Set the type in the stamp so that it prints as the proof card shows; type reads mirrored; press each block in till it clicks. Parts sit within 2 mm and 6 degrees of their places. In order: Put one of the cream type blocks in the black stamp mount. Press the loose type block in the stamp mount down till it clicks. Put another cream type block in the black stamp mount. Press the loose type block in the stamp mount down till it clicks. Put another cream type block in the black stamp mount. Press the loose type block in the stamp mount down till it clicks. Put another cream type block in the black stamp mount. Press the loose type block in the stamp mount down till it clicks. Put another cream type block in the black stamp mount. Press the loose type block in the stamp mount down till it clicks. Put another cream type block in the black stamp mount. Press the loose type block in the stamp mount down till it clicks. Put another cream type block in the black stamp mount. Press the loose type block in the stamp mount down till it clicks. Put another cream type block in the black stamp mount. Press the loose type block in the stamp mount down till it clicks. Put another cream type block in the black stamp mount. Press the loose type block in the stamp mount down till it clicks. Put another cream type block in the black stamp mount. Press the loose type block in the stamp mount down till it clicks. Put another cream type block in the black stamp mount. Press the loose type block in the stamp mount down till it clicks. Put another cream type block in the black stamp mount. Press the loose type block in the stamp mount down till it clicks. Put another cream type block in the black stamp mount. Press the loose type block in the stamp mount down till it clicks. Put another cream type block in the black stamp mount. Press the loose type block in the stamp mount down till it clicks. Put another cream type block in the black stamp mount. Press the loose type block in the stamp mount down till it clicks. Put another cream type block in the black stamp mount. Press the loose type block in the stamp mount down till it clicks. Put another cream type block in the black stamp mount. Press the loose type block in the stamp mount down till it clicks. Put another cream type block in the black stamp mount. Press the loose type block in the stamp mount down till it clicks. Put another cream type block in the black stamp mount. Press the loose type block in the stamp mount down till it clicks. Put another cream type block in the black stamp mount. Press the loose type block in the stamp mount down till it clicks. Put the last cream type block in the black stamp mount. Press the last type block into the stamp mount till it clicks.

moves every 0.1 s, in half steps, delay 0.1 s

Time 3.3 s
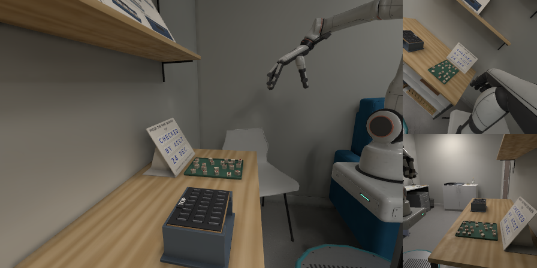C513 R611504505500600500401500512136t521485675i530648677m506649678r482650673l460647646e668451407

hold
B503503498
B511511494
B522521489
B531530483
B538537479
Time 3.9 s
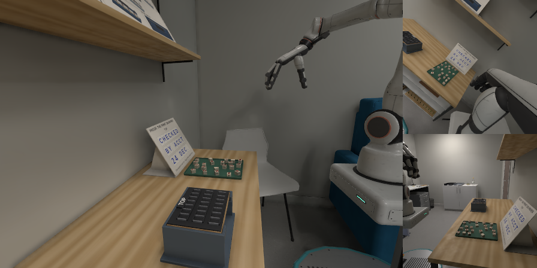C513 R604504500500600499401500515136t521484675i530648677m506649678r482650673l460647646e658451400

B541540478
R498500499 B541540478
B539537479
B532530482
B523522487
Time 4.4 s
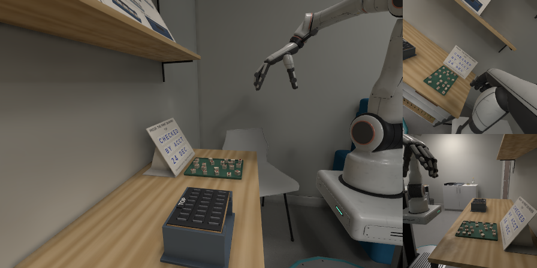C513 R587504488500600500403500523136t521484675i530648677m506649678r482650673l460647646e633451385

B513512493
hold
hold
hold
hold
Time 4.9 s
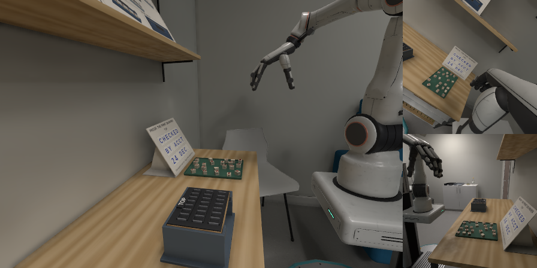C513 R585504487500600500403500524136t521484675i530648677m506649678r482650673l460647646e629451383

hold
Rm500498500
Ri497500500m500479499r500489502l500498501
Ri494500500m500443482r500447494l502472509
Ri493500499m502425449r502413457l508428497
Rm503444435r504430429l510415458
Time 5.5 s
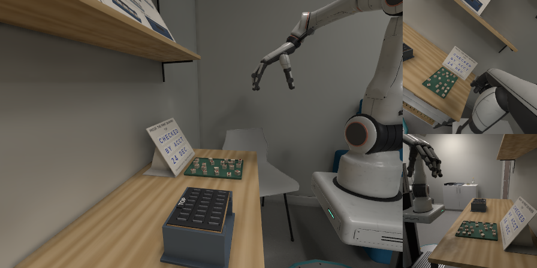C513 R585504487500600500403500524119t521484675i525648677m505601666r482607670l462625654e629451383

Rm503477453r502471435l506448433
Ri499500500r501497469l502486453
Rm500499494l500502480
Rr500500497
Rl501501496
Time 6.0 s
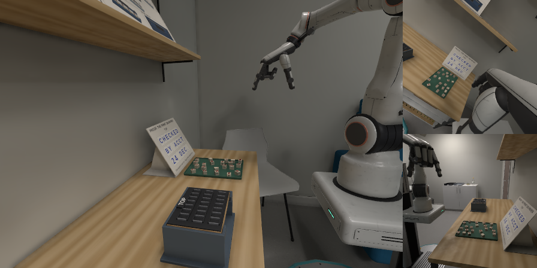C513 R585504487500600500403500524100t521484675i522648676m509562606r485557596l469555588e629451383

hold
hold
Rl500500499
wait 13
R498494499t500505501i500488502
R493490498t500510501i500483502
R481488493t500512501i500484501
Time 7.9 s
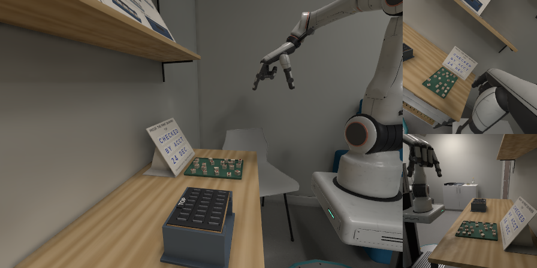C513 R584503487500600500403500524092t522488676i522640678m508562605r486557594l469555585e630451383

R467490486t500513500i500488500
R449494479500498500500t500512500i500488500
R434500472501496502500t500512500i500488500
R428510470501494502500t500513500i500488497
R426516470501492504500t500512500i500488489
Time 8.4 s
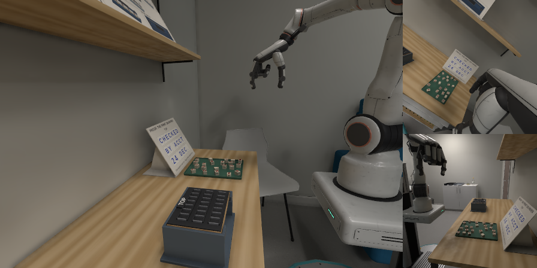C513 R572502482501600500402501522059t522509677i522617678m508562605r486557594l469555585e632451382

R426522470501492504500t500510499i501488481
R428528470501494504500t500509493i502489483
R430532471501494504500t500510485i502490491
R433536473501492504500t500507486i501490498
R434540472502492506500t500504490i501495500
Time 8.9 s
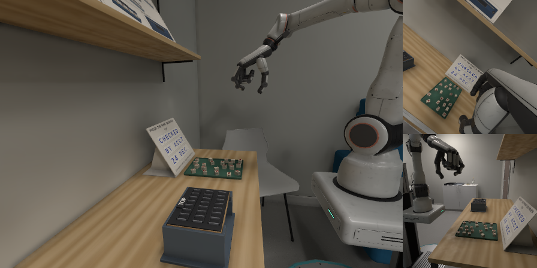C513 R552509474500600500401500515030t522527665i524596657m508562605r486557594l469555585e633451384

R437546474502492506500t502507492i501495500
R439548475499494504500t502511494i500495499
R442552476499494504500t502510497i500496500
R444558478502494506500t501507499i500498500
R449560479502492506500t500502500
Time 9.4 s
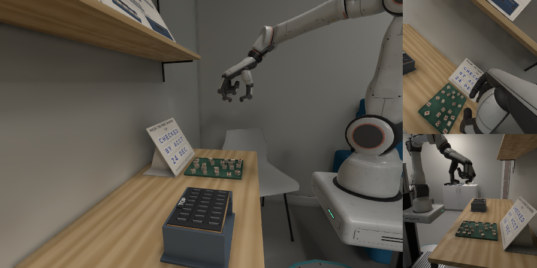C513 R535522468498600500400498508014t524540655i525590657m509561605r486557594l469555585e631450390

R455564479501492504500t500502500
R458566482501494504500t500503500
R460570484501494504500t500500499i500498499
R465572485501494504500t500503498i501495498m500500498r500501497l501500498
R472574487499492504500t500500499i500499500m500500501r501500500l501500500
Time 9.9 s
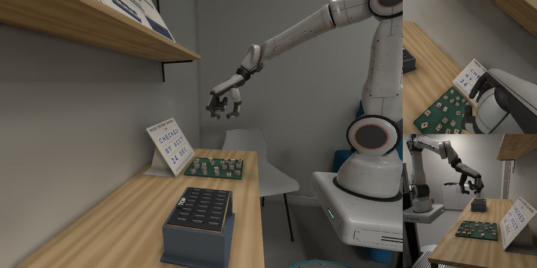C513 R523540463497600500400497501011t524543654i525589657m509561605r486557594l469555585e625450397

R477576490499492504500t500503500i500498499m500500499r500500499l501500499
R479578491501494504500t500500501i500502500m500501502r500500502l500500501
R483582490501494504500i500501500r500500501
R488580493501494504500
R493580498501494504500
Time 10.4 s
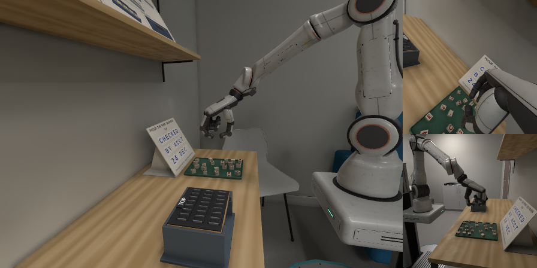C513 R516561460495600499400495494009t524545654i525589656m509562605r486557594l470555585e616452405

R496570499501494502500
R499558498501496502500
R502542499501496502500
R502528499
R501514502
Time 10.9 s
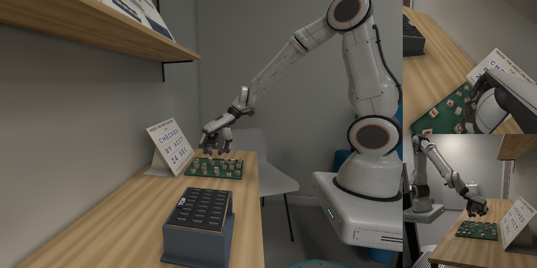C513 R514577459494600499401494489009t524545654i525589656m509562605r486557594l470555585e609454412

R502506499501500502500
R502502499
R502502499
hold
hold
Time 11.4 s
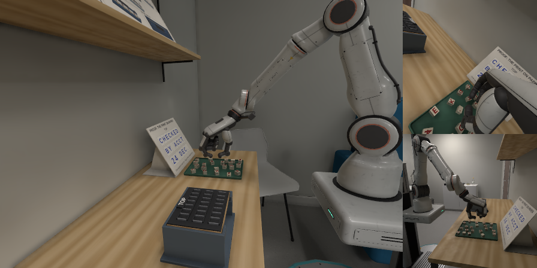C513 R514579459493600499401493489009t524545654i525589656m509562605r486557594l470555585e609454412

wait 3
R502498499
hold
R502498499
R502498499
hold
hold
R502502499
R504506499
R506514498
R506522498500498500500
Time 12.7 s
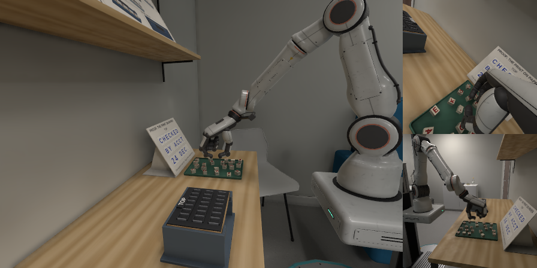C513 R515580459493600499401493489009t524545654i525589656m509562605r486557594l470555585e609455413

R504528499
R504528499
R504526499
R502526499502500499500
R502520499
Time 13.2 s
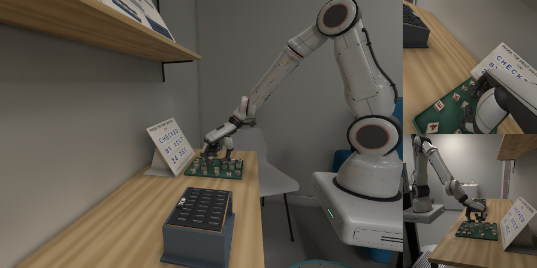C513 R515588459493600499401493488009t524545654i525589656m509562605r486557594l470555585e605456416

R502514499
R502510499
hold
R500500500
hold
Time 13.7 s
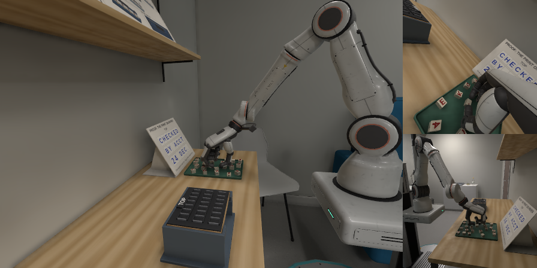C513 R515591460494600500401493488009t524545654i525589656m509562605r486557594l470555585e604457417

Rt500505500i500495500
hold
Rt500504500i500495500
Rt500503500i501495500
Rt500499500i500499500
R501500498t500502498i500496497m500500497r500500498l501500498
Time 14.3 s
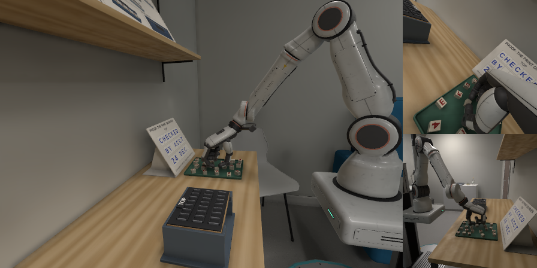C513 R515591460493600500401493488003t524549655i526584657m509562605r486557594l470555585e604457417

Rt501505497i501494496m500499495r500500496l501501496
R502500499t501506497r500500496
Rt501508497i501493497m500500495r500500496l501501496
Rm500500495r500500496l501501497
Rm500500496r500500496l501501497
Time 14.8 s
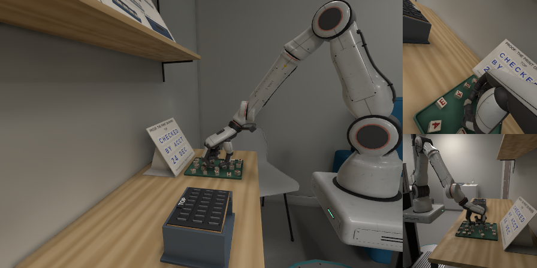C513 R515591459493600500401493488003t524548654i525584656m509562599r486557588l470557579e604457417

Rm500500496r500501496l500501497
Rm500500496r499501496l500500497
R502496499m500500496r499501496l500501497
R501488498m500501496l500501497
R500472494r500502498
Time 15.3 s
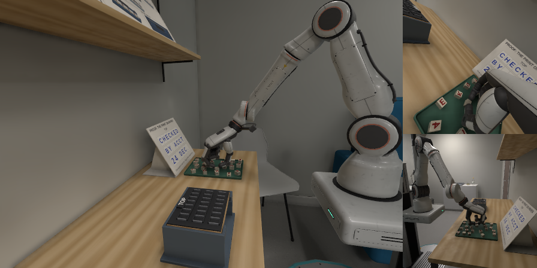C513 R515591459494600500401494488003t524548654i525584656m509562592r486558582l469558574e604457417

R498456486501500496500m500502498r500502498l500501498
R496440468500502492500
R492428440500504492500r499502499
R492426415502506491500
R491436399502508491500
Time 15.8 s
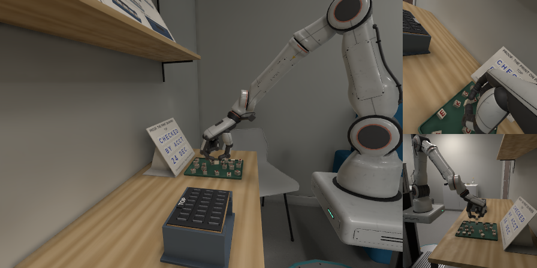C513 R515577450499600500400499490004t524548654i525584656m509564589r486561580l469560572e615452404

R489448389500510492500
R490460387498510492500
R490466385497510495500
R490472385497510497500
R490476387497510497500
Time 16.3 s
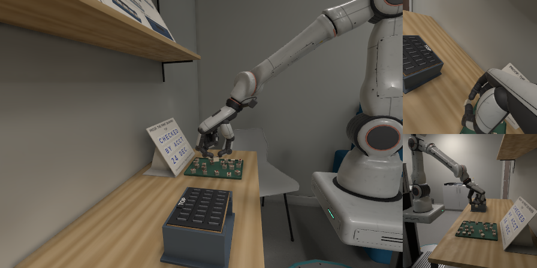C513 R512565420506600501400506500004t524548654i525584656m509564589r485561580l469560572e628450394

R492480386498510499500
R493484384496510499500
R494488386496510501500
R494490386496510501500
R495494381496510501500
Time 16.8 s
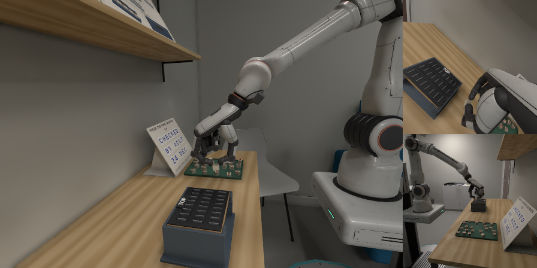C513 R510561389507600501401506510004t524548654i525584656m509564589r485561580l469560572e632450394

R494498379497510503500
R494500379497510505500
R496502385497510505500
R496504402499508504500
R497506420500508506500
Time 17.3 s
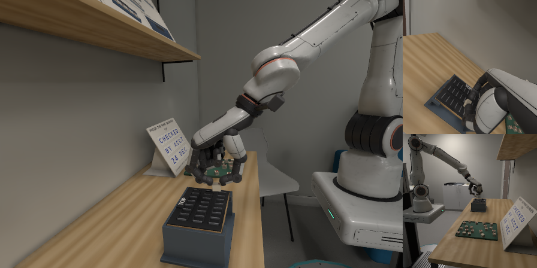C513 R508560357502600501402502520004t524548654i525584656m509564589r485561580l469560572e624450392

R499508444498506509500
R501510465498502509500
R502508483500500508500
R502504493500500506500
R504500499499500504500
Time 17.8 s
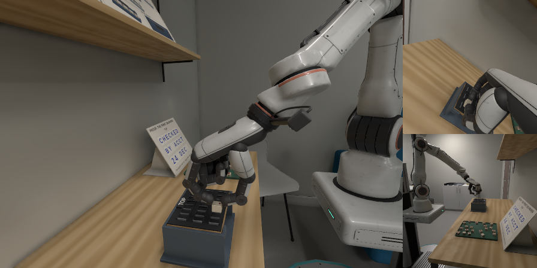C513 R507562345495600502403494524004t524548654i525584656m509564589r485561580l469560572e621451389

hold
hold
hold
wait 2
R500500506
hold
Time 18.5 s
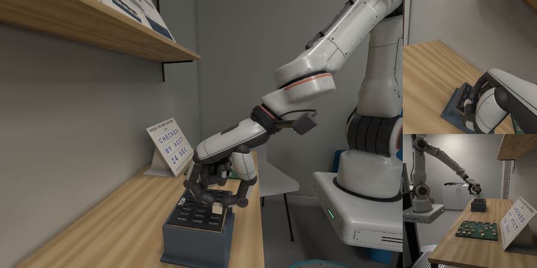C513 R507562345493600502403493524004t524548654i525584656m509564589r485561580l469560572e621451389

hold
hold
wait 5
R496500507499500496500
R492502510498500492500
R492510510
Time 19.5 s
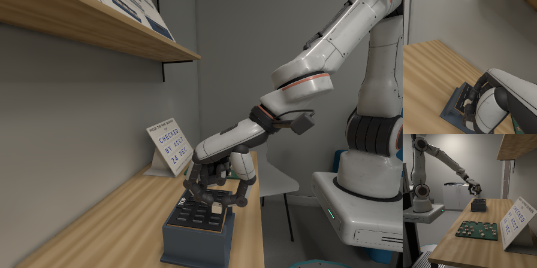C513 R506563346495600501403495524004t524548654i525584656m509564589r485561580l469560572e620451389

R496518507499500496500
R499520504
R501516502
R502512501
R502508501
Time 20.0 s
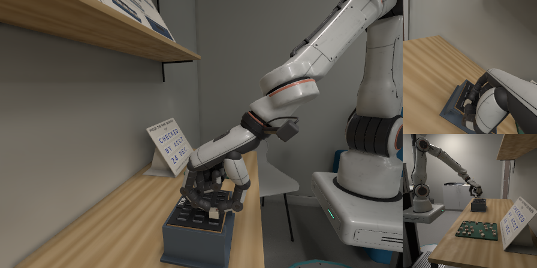C513 R505568347498600501403498524004t524548654i525584656m509564589r485561580l469560572e617451387

hold
hold
hold
R501500502
R501502502
R501504502
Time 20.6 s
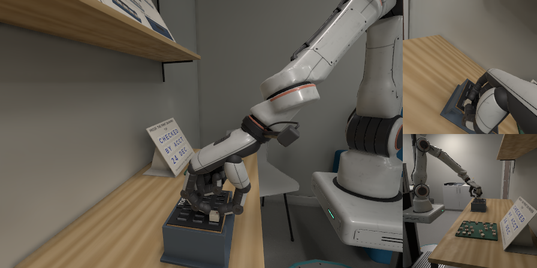C513 R505569347498600501403498524004t524548654i525584656m509564589r485561580l469560572e616451387

R501504502
R501504502
R503504503
hold
hold
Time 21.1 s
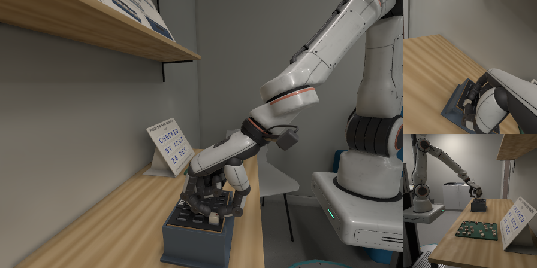C513 R505570347498600501403498524004t524548654i525584656m509564589r485561580l469560572e616451387

R501500502
hold
Rt501506497i501495498
Rt500502499i500498499
R501498502t500499500i500501500
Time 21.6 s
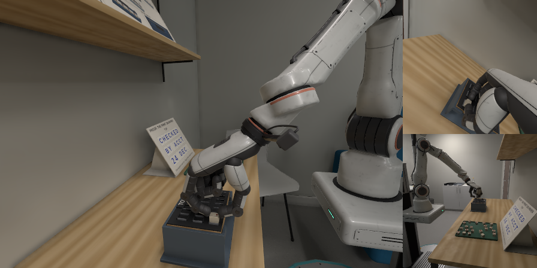C513 R505570347498600501403498524004t525548654i525584656m509564589r485561580l469560572e616451387

R501496502t500498500
R502494501i500502500
R504488501499500504500t500499500m500499506r500497504l501498504
R504484501501500510500t500504500i500497500m500498517r501496514l501496513
R504486501t500506500i500495500
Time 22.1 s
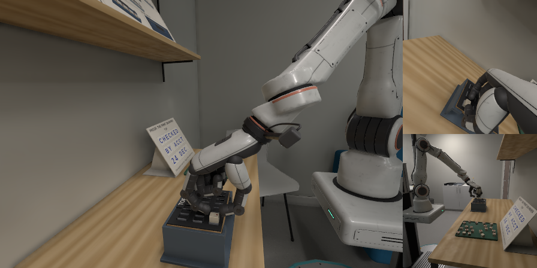C513 R505568347495600501403494524004t524548654i525585656m509562597r486558586l469557578e618451388

hold
Rt500503500i501495500
R500500500t500502500i501495500
R500502500t500503500i501495500
R501504502t500503500i500495500
